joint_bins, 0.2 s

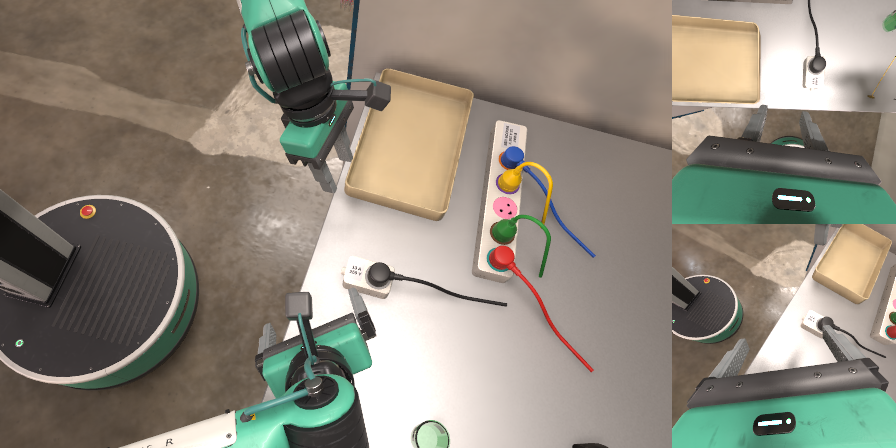R joints 91 26 -92 57 -48 82 -102, 726 -102 171, -22 62 -75, 80 56 22, 110. L joints 96 30 -91 89 -99 79 -130, 705 114 184, 32 -7 -94, -18 -98 2, 48. Torso joints 623. Camera 764 -237 779, -6 41 -91, 97 24 4

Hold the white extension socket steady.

117 125 133 117 137 118 139 255 125 118 127 119 120 120 126 112 128
